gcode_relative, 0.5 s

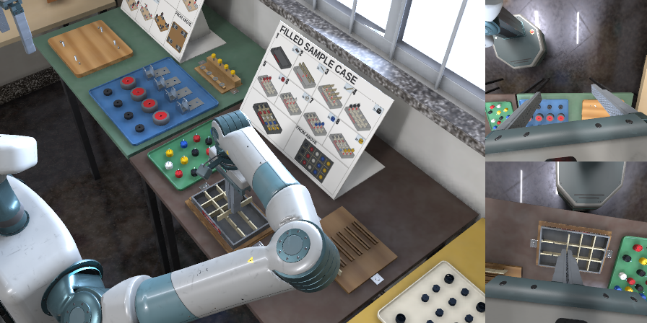R 486 -186 59, 0 0 -100, 14 99 0, 2. L 352 504 276, 0 0 -100, 0 100 0, 128. Base. Camera -54 -776 1093, 47 49 -74, 71 -70 -1

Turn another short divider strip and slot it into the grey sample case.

T1 G91 G1 X-3.3 Y-0.6 Z-8.8 A0.0 B-3.5 C0.0 S0.0
